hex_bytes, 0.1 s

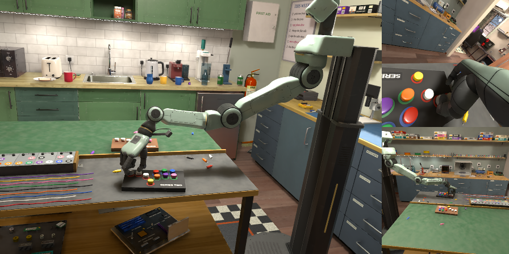R -194 589 1112, -3 100 -4, -57 -5 -82, 17, tips 22 30 131, 23 81 130, 8 52 89, -13 49 79. Base. Camera 630, 2 31 95, 100 -7 0

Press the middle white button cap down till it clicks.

8107FC713800800800C8780B7DE81280080C801800800800800800800800800800
